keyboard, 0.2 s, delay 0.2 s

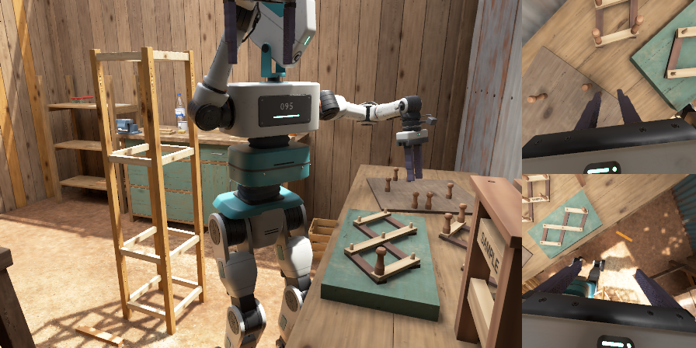R 1 -29 833, 0 100 0, -87 0 -50, 128. L 558 368 1265, 10 98 -16, -81 -1 -59, 40. Base. Camera 515, 0 27 96, 100 1 0

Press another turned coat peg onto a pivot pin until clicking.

L> d3 f17 w6
